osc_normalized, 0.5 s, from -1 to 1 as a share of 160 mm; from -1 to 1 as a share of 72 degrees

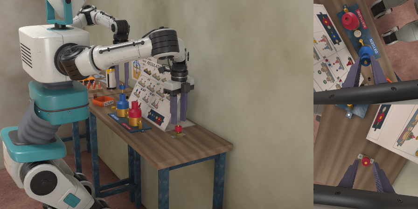R 448 -252 72, 0 0 -100, 97 24 0, 42. L 348 61 153, 0 0 -100, -95 31 0, 27. Base. Camera -354 -1477 629, 47 82 -32, 87 -50 0

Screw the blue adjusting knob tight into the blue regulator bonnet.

[0.000, 0.000, 0.000, 0.000, 0.000, 0.000, 0.34, 0.000, -0.001, -0.061, 0.000, 0.000, 0.014, 0.68, 0.000, 0.000, 0.000]
